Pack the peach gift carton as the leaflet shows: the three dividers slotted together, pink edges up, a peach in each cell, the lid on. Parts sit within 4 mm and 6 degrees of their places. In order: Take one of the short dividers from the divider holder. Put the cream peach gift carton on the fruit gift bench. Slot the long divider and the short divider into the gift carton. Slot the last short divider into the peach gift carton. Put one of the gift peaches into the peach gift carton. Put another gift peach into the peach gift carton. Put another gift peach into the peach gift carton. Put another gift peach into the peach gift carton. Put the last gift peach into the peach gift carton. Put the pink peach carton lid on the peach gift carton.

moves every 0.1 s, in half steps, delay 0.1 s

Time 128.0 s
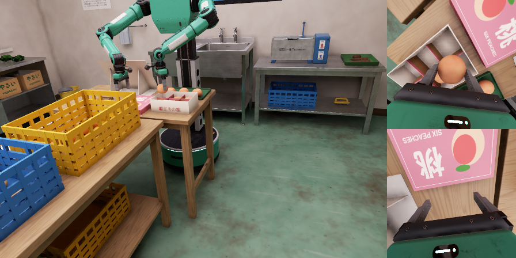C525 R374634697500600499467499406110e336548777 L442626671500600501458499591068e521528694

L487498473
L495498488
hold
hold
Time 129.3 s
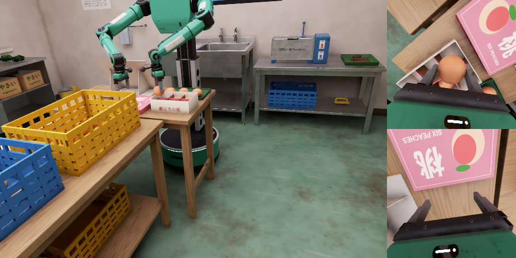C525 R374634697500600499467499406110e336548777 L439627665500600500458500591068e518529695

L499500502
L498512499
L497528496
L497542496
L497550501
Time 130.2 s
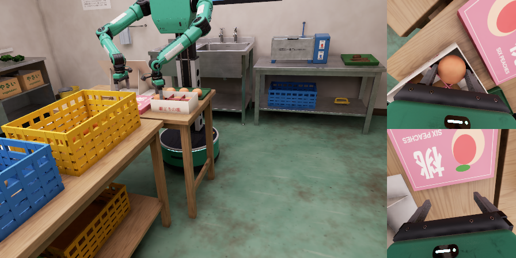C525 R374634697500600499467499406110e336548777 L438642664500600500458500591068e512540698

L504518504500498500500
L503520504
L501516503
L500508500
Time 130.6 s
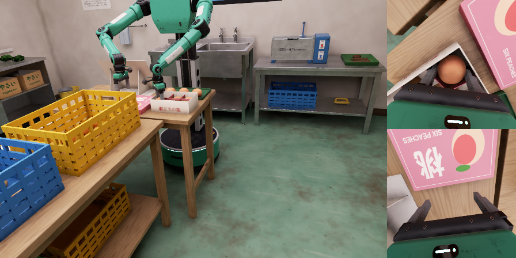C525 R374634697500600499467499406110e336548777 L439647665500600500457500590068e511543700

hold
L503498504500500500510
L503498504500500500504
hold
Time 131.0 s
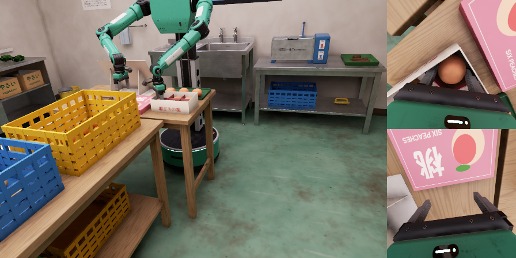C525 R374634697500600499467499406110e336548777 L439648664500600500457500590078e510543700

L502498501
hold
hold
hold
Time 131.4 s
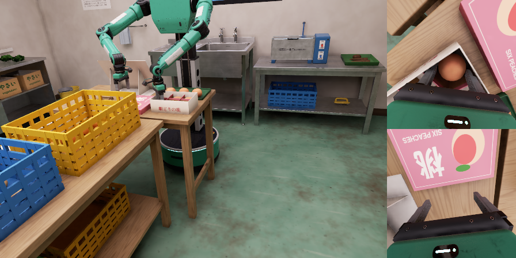C525 R374634697500600499467499406110e336548777 L439648664500600500457500590072e510543700

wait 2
L501478503
L501456503
L501426503e518454482
L503406508500502500500e524440479
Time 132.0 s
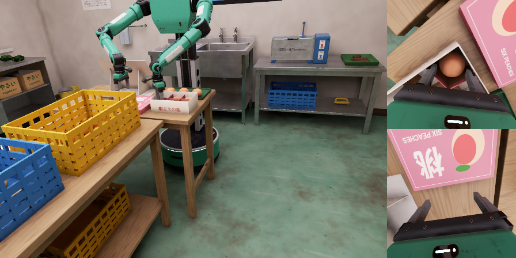C525 R374634697500600499467499406110e336548777 L439640665500600500457500590072e514538697

L508408533500512500500e538442481
L512432566500522500508e540454487
L517470591500530500500e535474493
L519502606500536500500e530494499
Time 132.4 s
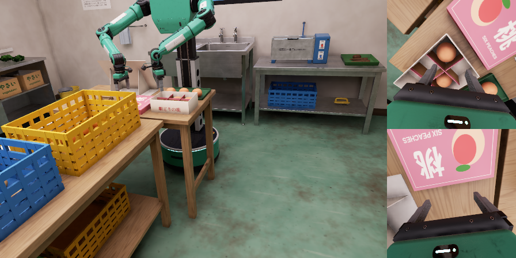C525 R374634697500600499467499406110e336548777 L441625676499600499470501595072e523527694

L521520611503538499500e521504502
L521522611503538499500e514508503
L521522611500538500500e510510503
L522522612500536500500e503514504
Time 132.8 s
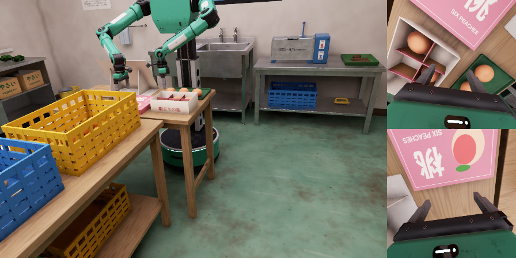C525 R374634697500600499467499406110e336548777 L446630700499600500498500600080e527528694

L522522612502536501500e498516504
L520522608502536501500e491520504
L518520594501532498500e485518504
L514514579501526498500e485516504
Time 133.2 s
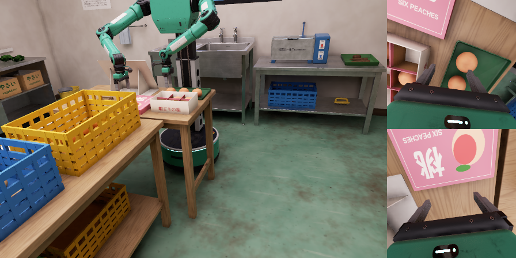C525 R374634697500600499467499406110e336548777 L451635722499600500524500597080e525531695

L512510557500518500500e489514504
L509506536500512500500e495508502
L504502518e496502500
hold
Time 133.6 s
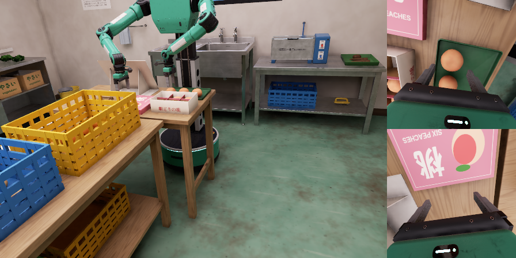C525 R374634697500600499467499406110e336548777 L452637730500600500534500594080e524533695

hold
hold
hold
L500516500
L498534499
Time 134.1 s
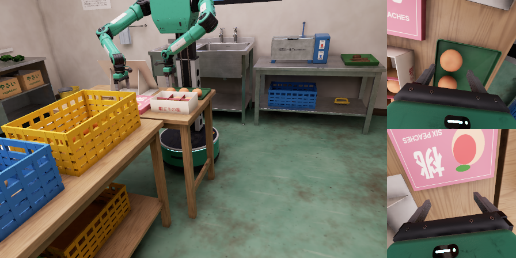C525 R374634697500600499467499406110e336548777 L452638730500600500533500594080e523534696

L499548502
L501554503
L502544501
L502526501500500500496
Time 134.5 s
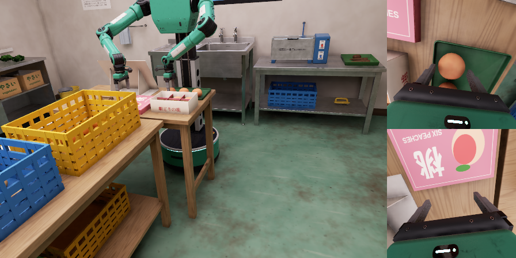C525 R374634697500600499467499406110e336548777 L452648730500600500533500594080e522541698

L503512504
L503506504500500500496
hold
L502500501500500500496
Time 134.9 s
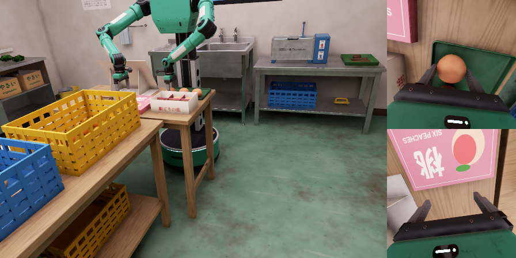C525 R374634697500600499467499406110e336548777 L452650730500600501534500594073e521542698

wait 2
L502500501500500500496
L502500501500500500496
L502500501500500500505
hold
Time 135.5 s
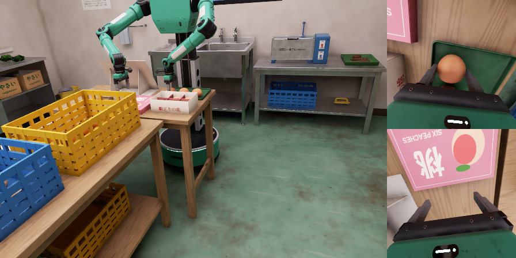C525 R374634697500600499467499406110e336548777 L452650730500600501534499594069e521542698

hold
L502500501500500500505
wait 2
L501496503
L501482503
L499460502e501472489
L500430500e506450483
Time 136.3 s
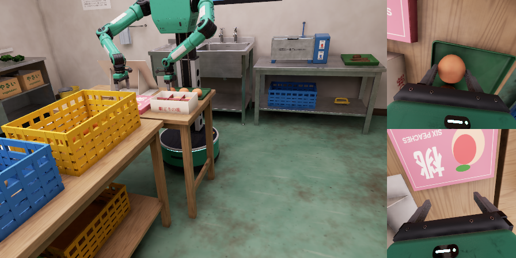C525 R374634697500600499467499406110e336548777 L452648730500600501534499594068e522540697

L500408496500504500500
L497408474500514500500
L496422451500524500500
L494448436500532500500
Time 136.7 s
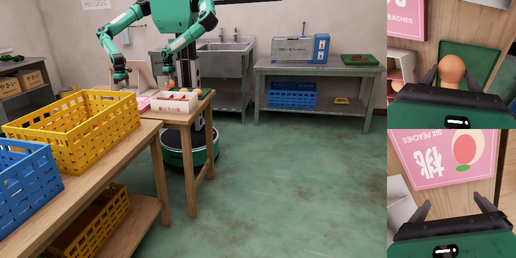C525 R374634697500600499467499406110e336548777 L451630726500600500540500592068e525526694

L495476430500536500500
L496492428500536500500e497476496
L496496428499536502500e495480497
L494498428497536501500e492486498
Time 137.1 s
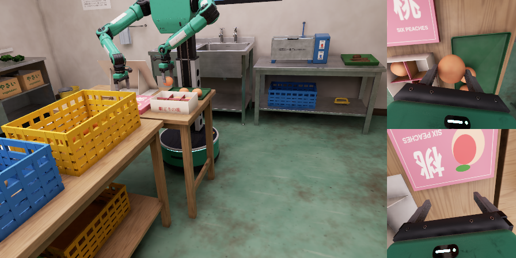C525 R374634697500600499467499406110e336548777 L450626711500600501563499578068e526519693

L494498428497536501500e494494499
L496498428500536500500e496500500
L496498431500534500500e491504500
L496498440499530502500e491502500
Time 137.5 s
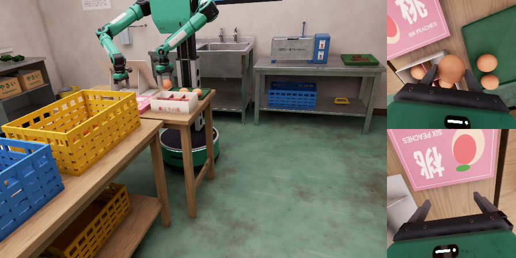C525 R374634697500600499467499406110e336548777 L448626695500600501581499559068e525518693

L497498452499526502500
L499498466498518499500
L501498480498512499500
L499498493
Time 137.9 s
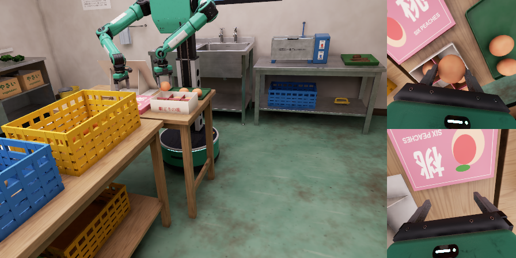C525 R374634697500600499467499406110e336548777 L447627685500600501590499544068e524518693

hold
hold
hold
L502496501
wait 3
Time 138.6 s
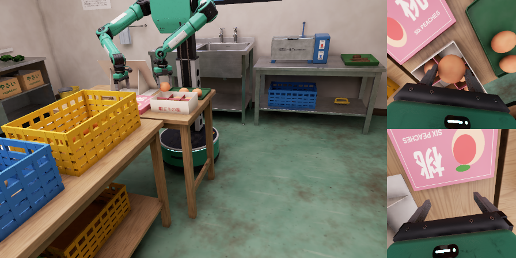C525 R374634697500600499467499406110e336548777 L447627684500600500590500543068e524519693

L496512503
L491530504
L491546504
L496552504e472538506
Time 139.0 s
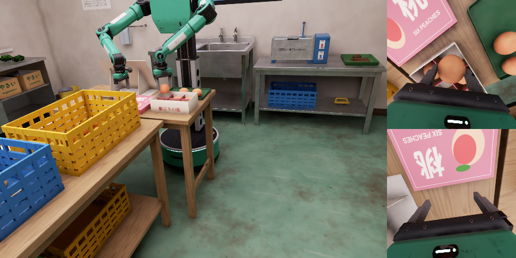C525 R374634697500600499467499406110e336548777 L445633685500600501590500543068e521523693

L501550503
L502542501
L504532500
L504522497
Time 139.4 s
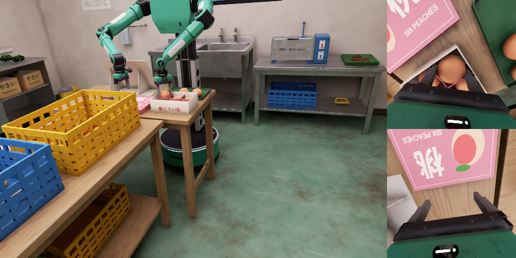C525 R374634697500600499467499406110e336548777 L445643684500600501590500543068e518530695

L504520497
L503520499
L501514503
L501508503
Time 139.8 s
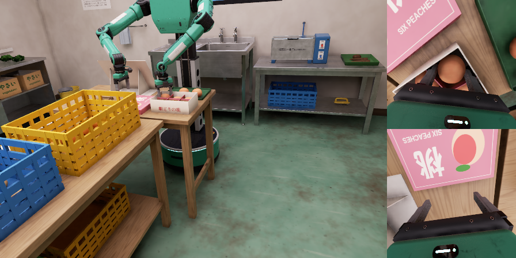C525 R374634697500600499467499406110e336548777 L446647684500600500590500543068e517533696

hold
L501500503500500500510
L501498503500500500504
hold
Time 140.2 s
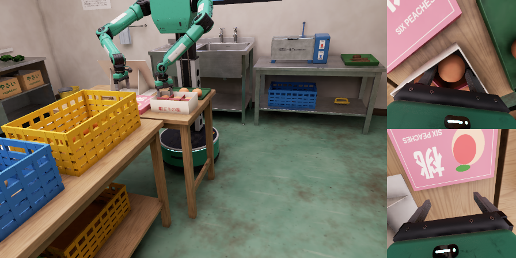C525 R374634697500600499467499406110e336548777 L446648684500600500590500543073e517534696

L501496503
L502498501
hold
hold
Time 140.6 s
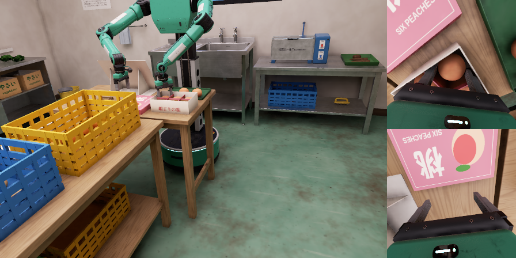C525 R374634697500600499467499406110e336548777 L446648684500600501590500543072e517534696

hold
L501480503
L501458503e502472492
L501430503e513452488
L506412505e524444487
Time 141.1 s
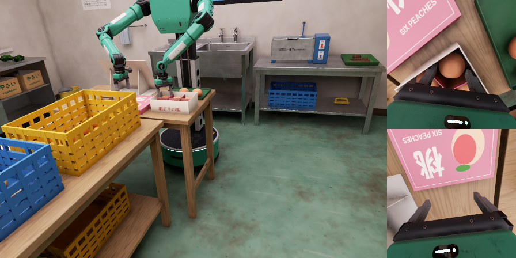C525 R374634697500600499467499406110e336548777 L446642684500600500590500543072e519527694

L524412514e541442489
L548428529500500500508e559448494
L573464541e565464499
L587500550e575492506
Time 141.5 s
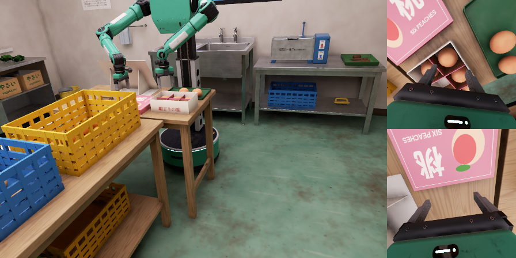C525 R374634697500600499467499406110e336548777 L452626688500600500590501543080e531516692

L593520556e589526515
L594524554e589528520
L594524554e582524523
L593524556e589530531
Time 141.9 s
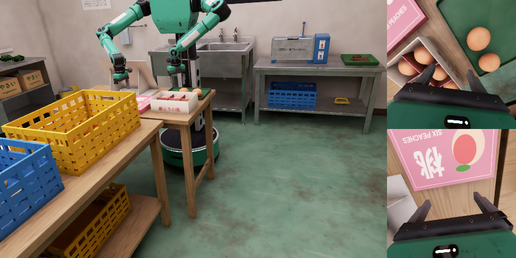C525 R374634697500600499467499406110e336548777 L472629698500600500590500543080e550520696

L593524556e585530536
L588522553e579516535
L575518547e572522538
L562514538e563524538
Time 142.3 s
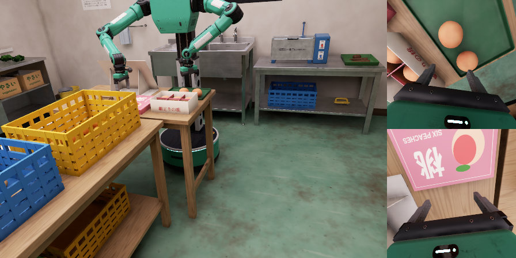C525 R375634697500600499467499406110e336548777 L492635710499600500590500543080e569525704

L545510527501500498500
L527506518
R499498502 L513502511
hold
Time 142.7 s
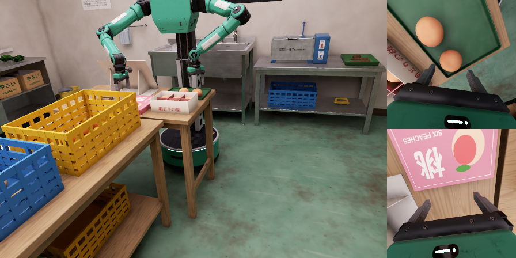C525 R375634697500600499467499406110e336548777 L500637714500600501590500543080e575527708

hold
hold
hold
L494514504
L487532504
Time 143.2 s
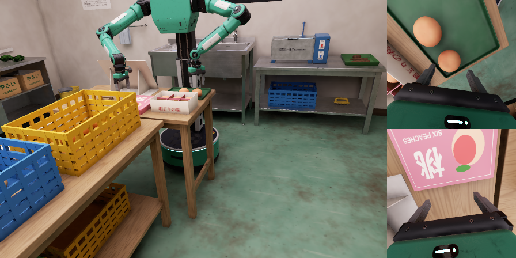C525 R375634697500600499467499406110e336548777 L500638714500600501590500543080e574528708

L488548505
L495554502
L498544504
L501526503497500501496
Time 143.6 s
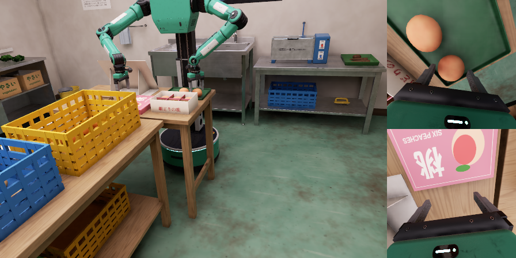C525 R375634697500600499467499406110e336548777 L498649715500600501590499543080e570534707

L499512502
L499504502500500500496
L499500502500500500496
L501500503500500500496
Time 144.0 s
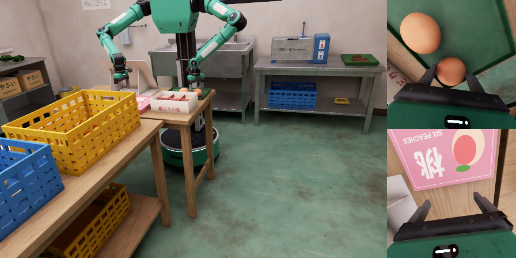C525 R374634697500600499467499406110e336548777 L498651715500600500590500543072e569535707

L501498503500500500496
L501498503500500500496
hold
L500498500500500500496
L500498500500500500505
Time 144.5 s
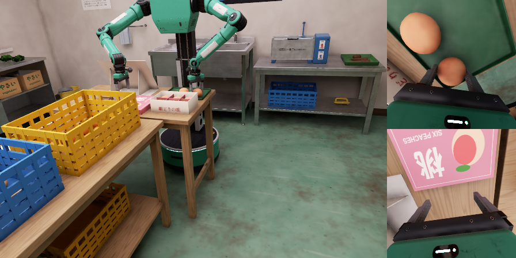C525 R375634697500600499467499406110e336548777 L498651715500600500590500543069e569535708

hold
L501498503498500499505
hold
L499488502
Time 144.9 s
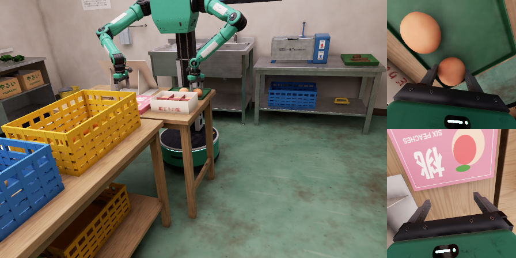C525 R375634697500600499467499406110e336548777 L498651715500600500590500543067e569536708

L499470502
L497442501500500500505
L497412501e517450497
L487402485
